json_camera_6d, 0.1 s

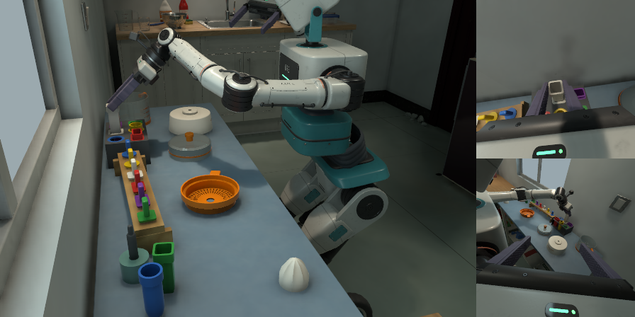R 35 -502 1553, -51 70 -50, -85 -32 42, 128. L -379 -165 1233, -70 70 12, -26 -41 87, 36. Base. Camera 546, 0 -90 -43
{"right": {"position": [0.035, -0.502, 1.553], "rotation": [-0.140, -0.636, -0.759, -0.849, -0.318, 0.422], "gripper": 0.128}, "left": {"position": [-0.379, -0.165, 1.233], "rotation": [-0.664, -0.582, -0.469, -0.258, -0.411, 0.874], "gripper": 0.036}, "base": [0.000, 0.000, 0.000]}

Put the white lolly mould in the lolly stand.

{"right": {"position": [0.035, -0.503, 1.553], "rotation": [-0.139, -0.636, -0.759, -0.849, -0.318, 0.422], "gripper": 0.128}, "left": {"position": [-0.378, -0.143, 1.243], "rotation": [-0.663, -0.579, -0.474, -0.266, -0.410, 0.872], "gripper": 0.000}, "base": [0.000, 0.000, 0.000]}
